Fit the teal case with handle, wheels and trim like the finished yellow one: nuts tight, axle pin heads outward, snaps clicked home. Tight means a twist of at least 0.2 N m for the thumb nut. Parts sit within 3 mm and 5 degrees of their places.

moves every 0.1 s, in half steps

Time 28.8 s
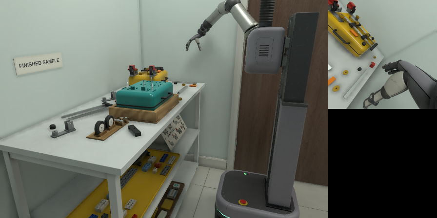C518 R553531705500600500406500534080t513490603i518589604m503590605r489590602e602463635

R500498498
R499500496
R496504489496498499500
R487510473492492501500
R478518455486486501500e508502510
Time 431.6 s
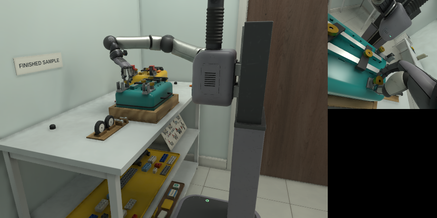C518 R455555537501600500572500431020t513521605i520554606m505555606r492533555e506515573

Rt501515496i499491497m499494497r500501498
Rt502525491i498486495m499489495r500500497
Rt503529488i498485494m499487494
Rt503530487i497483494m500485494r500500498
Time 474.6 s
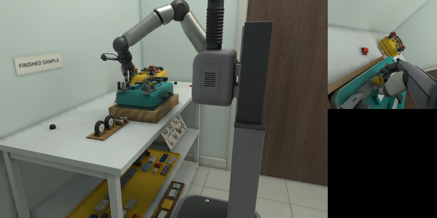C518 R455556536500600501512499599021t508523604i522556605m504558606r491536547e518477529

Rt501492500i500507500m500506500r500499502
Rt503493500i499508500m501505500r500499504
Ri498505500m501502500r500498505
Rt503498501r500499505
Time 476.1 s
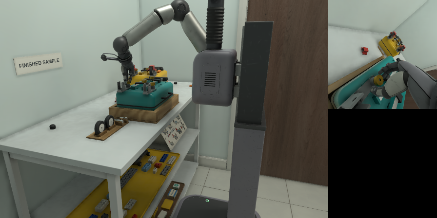C518 R455556536500600500512500599034t513516605i520562605m505562605r491534556e518477530

R502484498
R502468498
R502458498
R500458500
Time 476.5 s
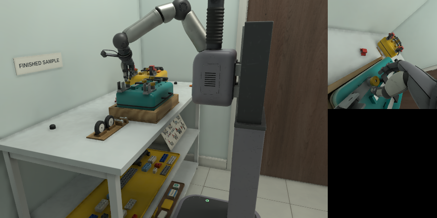C518 R456552536500600500512500599034t513516605i520562605m505562605r491534556e519476530

R500472500
hold
R500494498
hold
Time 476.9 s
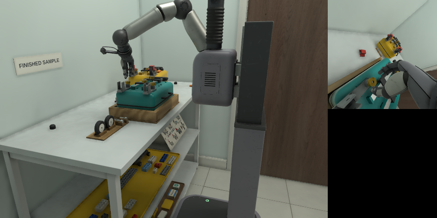C518 R456549536500600500512500599034t513516605i520562605m505562605r491534556e521476530

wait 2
R500500500500498500500
R502500498498494498500e501500516
R506500499493484493500e502498533
R511500498488472488500e507498552
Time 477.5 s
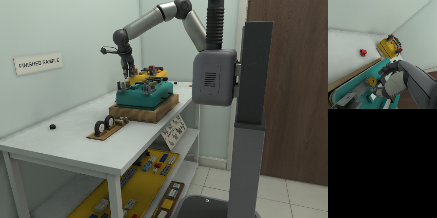C518 R456549536500600500510500599034t513516605i520562605m505562605r491534556e521475532

R515500497483458483500e510498569
R517496497479446482500e517502588
R517490497477434484500e522508606
R518482499478424488500e530516617
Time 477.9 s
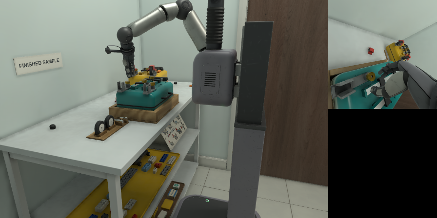C518 R459549535513599490482512598034t513516605i520562605m505562605r491534556e523475545

R518472503479416494500e538526627
R517462509482414501500e546536630
R515454517486414510500e550544627
R516448525491418517500e556552620
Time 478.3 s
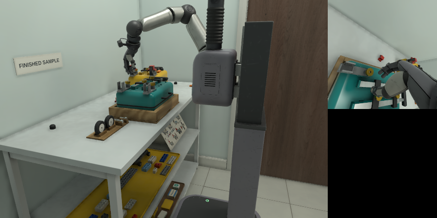C518 R461544536520597487444522580034t513516605i520562605m505562605r491534556e530481566

R515444531498426522500e560558608
R514444537504436525500e558560594
R513446539507448528500e555558577
R511454539510460526500e550552562
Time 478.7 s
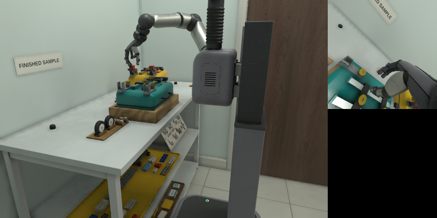C518 R464534542510599494412512546034t513516605i520562605m505562605r491534556e539490582

R510464532508470522500e541542544
R508474522507480516500e527530529
R504486511
hold
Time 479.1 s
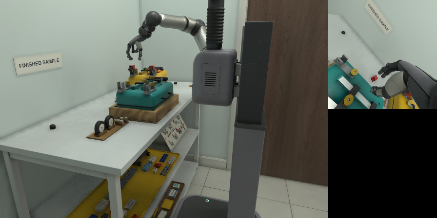C518 R465530547500600498406501534034t513516605i520562605m505562605r491534556e545496589

hold
R500498498
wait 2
Ri500501500
Rt500496500i500506501m500495497
Rt500488501i497515502m499485487
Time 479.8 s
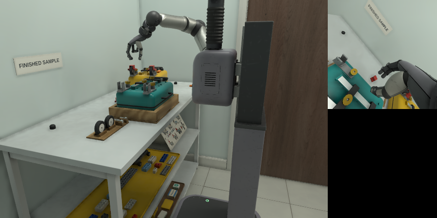C518 R465529548500600499406500533035t513515605i520564606m505561604r491534556e545496589

Rt500479500i496522500m500476472
Rt500478498i495519497m501481467
Ri495511497m501491475
Rm501498486
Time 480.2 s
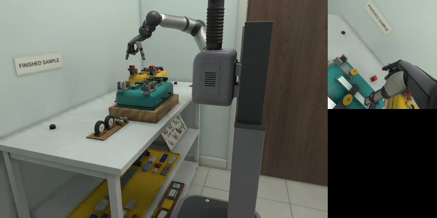C518 R465529548500600499406500533056t512492604i514586605m505537569r491534556e545496589

Rm500500493
hold
R497502491t500509501i500495501
R491516470t500516501i500488501
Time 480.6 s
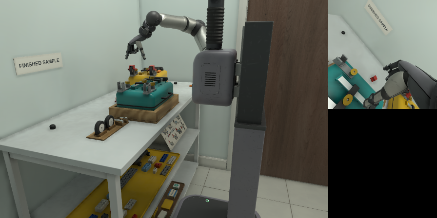C518 R465529547500600499406500533057t513492604i513586605m505537563r491534556e545496589

R480532440t500514501i500488501
R468552405t500511500i500492499
R461568377t500512500i500492499e408470435
R456580362502500500500t500505500i500490500e393474418
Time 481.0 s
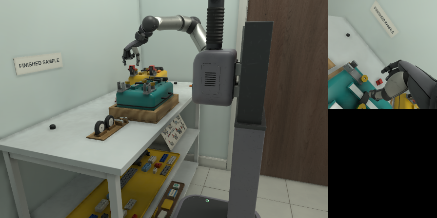C518 R460537535500600499406500533033t513509605i513572605m505537562r491534556e536491582

R455584356t500504500i500495500e385482404
R457588356t500502500i500495500e385494394
R457592358e388506386
R458594360t500502500i500496500e395520381
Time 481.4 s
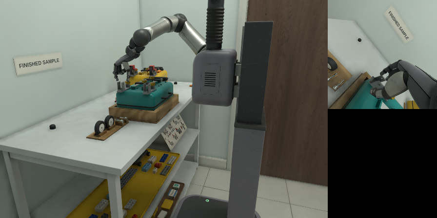C518 R453551511500600500406500533025t512513605i513565605m505537562r491534556e517490565

R459594365500498500500t501515497i502484497m500500498r500500498e404532377
R462590373t501507499i501493499m500500499r500500499e418542381
R468580386t500498500i499504500m500500501r501500500e434546393
R474564408e451542412
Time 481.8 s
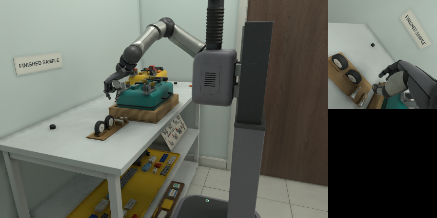C518 R446566490501600500405500532014t513521604i514557604m505537562r491534555e502496546

R480548431m500500501r500500501e467534433
R489528459e481522460
R495514481
hold
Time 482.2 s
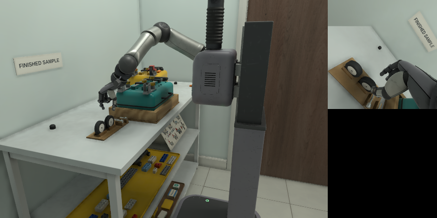C518 R444573481500600500405500532022t513516604i512563605m505537563r492534555e498500537

R500500498
hold
hold
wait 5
R501518508
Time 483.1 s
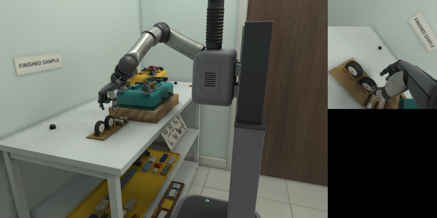C518 R444573481500600500405500532022t513515604i512563605m505537563r491534555e498500537

R499538516t500504500i500497500
R499554516t500505500i500496500
R498554510t500505500i500496500
R500540502t500504500i500496500
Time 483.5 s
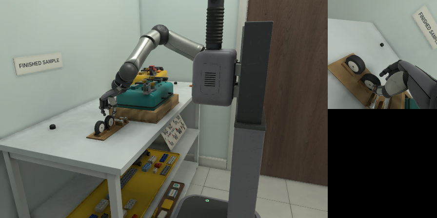C518 R443581483500600500405500532015t513520604i513560605m505537562r491534555e496503537

Rt500504500i500496500
Ri500496500
Rt500504500i500496500
Ri500496500
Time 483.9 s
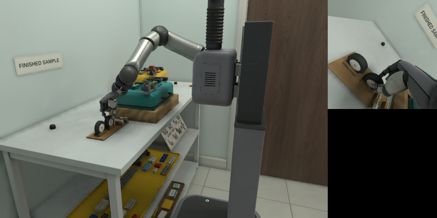C518 R443583483500600500405500532009t513524604i513555605m505537562r491534555e496504536

Rt500504500i500496500
Rt499504500i500496500
Rt500504500i501496500
Rt500503499i500497499
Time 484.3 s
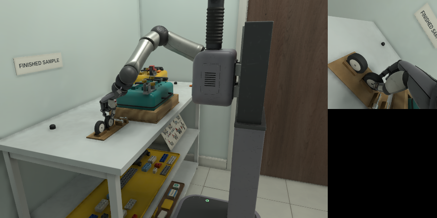C518 R443583483500600500405500532005t512527605i513552606m505537562r491534555e496504536

Rt501509497i501491497m500500498r500500498
Rt502515494i503485494m500500497
Rt502516494i503485494r500500497
Rt502516494i503484494m500500497
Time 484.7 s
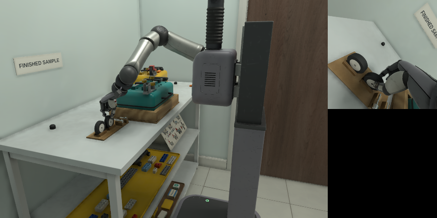C518 R443583483500600500405500532003t513528604i514551605m505537560r491534553e496504536

Rr500500498
Rm500500497r500500498
Ri501484494r500500498
hold
Rm500500498r500501498
R502494500
R502476500
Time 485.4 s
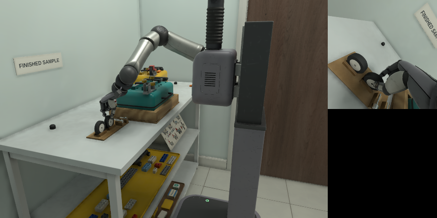C518 R443583483500600500405500532003t513528604i514551605m505537555r491535549e496504536

R502452500t502515495m500500498r500501498e510484512
R502432500e516474515
R502420502e519470518
R503424509e521468520
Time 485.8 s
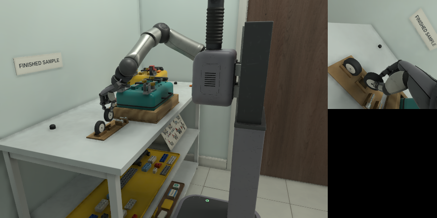C518 R443573483500600500405500532003t513528604i514551605m505537553r491536547e498500539

R505428517e522470526
R511420543e532464546
R514404570502502500500e547456567
R518388591502504502500e560454582
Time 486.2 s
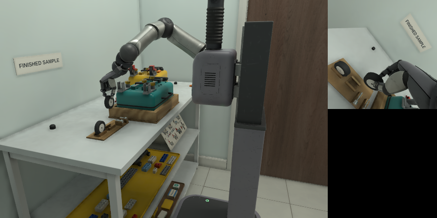C518 R444562488500600500405500532003t513528604i514551605m505537553r491536547e503494545

R523384600e568458585
R522392593500504502500e567468579
R520408583e559476566
R514434568e546486551
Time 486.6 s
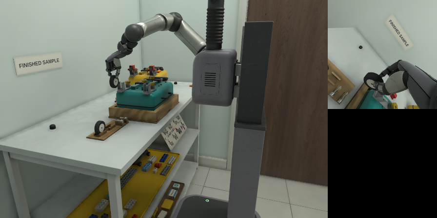C518 R448542505498600500406498534003t513528604i514551605m505537553r491536547e514488559

R512456557502502500500e535494541
R512478557502502500500
R513492561502504500500
R512508555
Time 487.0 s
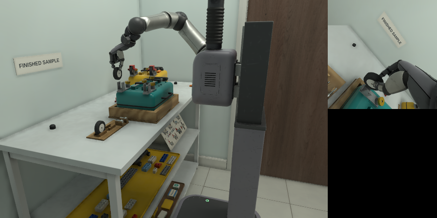C518 R449537515498600501407498536003t513528604i514551605m505537553r491536547e520487566

R509518540t503516494m500501499r500501500
R504518523
hold
hold
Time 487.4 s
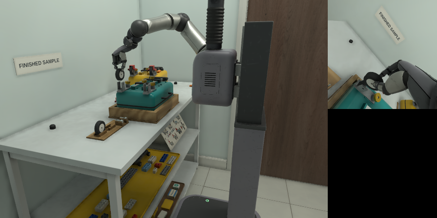C518 R450539521498600501407498536004t514528604i514551605m505538552r491537547e522489570

hold
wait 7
R502500498500496500500
R502502500500490500500
R504504503500488500500
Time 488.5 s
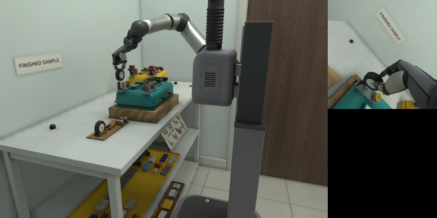C518 R451540521498600501406498534004t514528604i514551605m505538552r491537547e523489571

R502504502
R500506500
R500508498
R500510498
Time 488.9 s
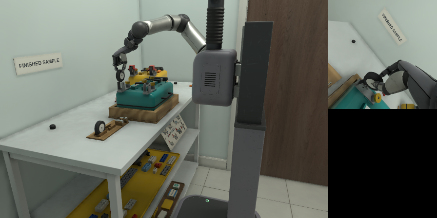C518 R451541522498600501405498531004t514528604i514551605m505538552r491537547e523490572

R500512498
R500514500
R500514498e495508505
R500514498e495510505
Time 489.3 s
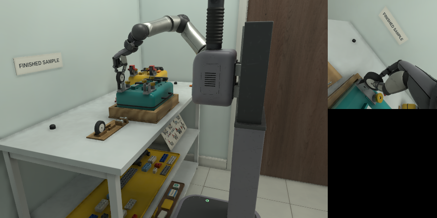C518 R451543522498600501405498531004t514528604i514551605m505538552r491537547e522490572

R500512498
R500512498
R500512498
R500514498
